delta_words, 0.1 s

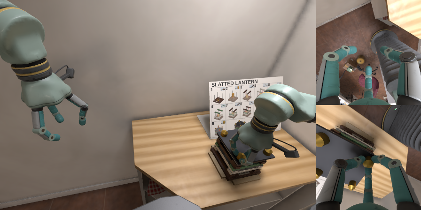R 301 446 280, 0 100 0, -98 0 -19, 18, tips 0 -17 146, 15 8 146, -15 8 146. L -257 279 271, 0 100 0, 93 0 36, 63, tips 0 40 147, 35 -20 147, -35 -20 147. Base. Camera 595, 0 61 79, 100 0 0

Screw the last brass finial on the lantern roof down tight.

R right 1 cw 17 close 15t500514492i481492489m518487488 L right 0 open 1t500501500i500500500m500500500 B500500500
